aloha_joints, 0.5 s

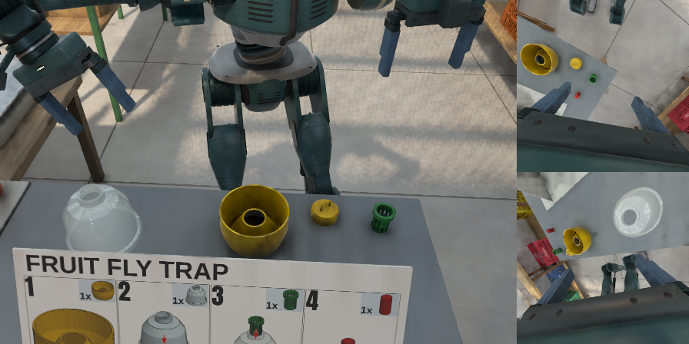R joints 49 88 -28 103 -63 91 -138, 393 -388 230, 19 47 -86, -33 -80 -50, 110. L joints 111 26 -82 83 -72 109 -119, 468 110 308, 0 0 -100, 0 100 0, 110. Torso joints 329. Base. Camera 991 -274 643, -70 17 -69, 22 97 2
[1.943, 0.455, -1.425, 1.447, -1.261, 1.907, -2.070, 1.00, 0.859, 1.530, -0.494, 1.797, -1.100, 1.592, -2.409, 1.00, 0.329, 0.000, 0.000, 0.000]

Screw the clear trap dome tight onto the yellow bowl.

[1.940, 0.455, -1.423, 1.449, -1.263, 1.908, -2.068, 1.00, 1.319, 1.358, -0.988, 1.824, -1.221, 1.621, -2.414, 1.00, 0.329, 0.000, 0.000, 0.000]
